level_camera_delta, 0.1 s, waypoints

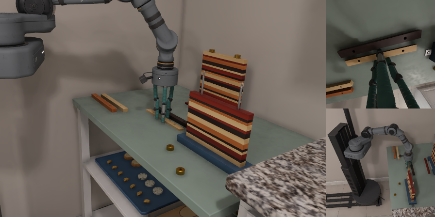R 21 426 1091, 0 100 0, 90 0 -44, 32. Base. Camera 442, 2 34 94, 100 -5 0

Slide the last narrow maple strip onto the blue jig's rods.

R500494500500499500491 B500500500
